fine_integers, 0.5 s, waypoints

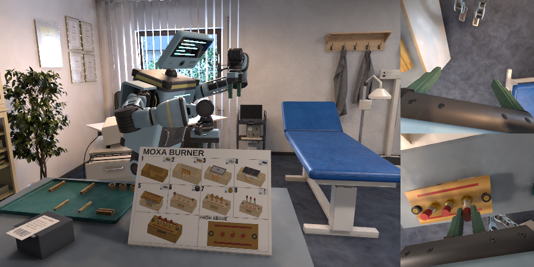R 492 -417 159, 0 -1 -100, -92 -39 1, 17. L 428 60 373, 0 0 -100, 0 100 0, 110. Base. Camera 1009 -1420 512, -46 86 -21, 88 47 -1
49215,-41707,15930,26162,-17235,61,1671,42802,6029,37339,7,-31409,21,11000,0,0,0

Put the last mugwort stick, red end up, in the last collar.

49198,-41793,13217,26238,-17272,-50,1083,42835,6083,37331,-4,-31419,-1,11000,41,-1,0
